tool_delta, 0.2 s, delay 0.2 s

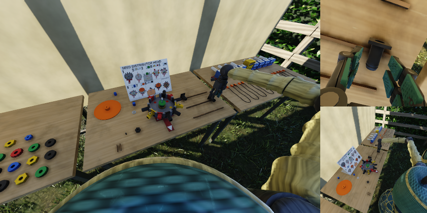R 470 622 689, 0 100 -1, 93 0 37, 50. Base. Head -4 48. Camera 1493, 0 74 67, 100 0 0

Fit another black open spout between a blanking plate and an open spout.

R501501534500500500500 B500500500
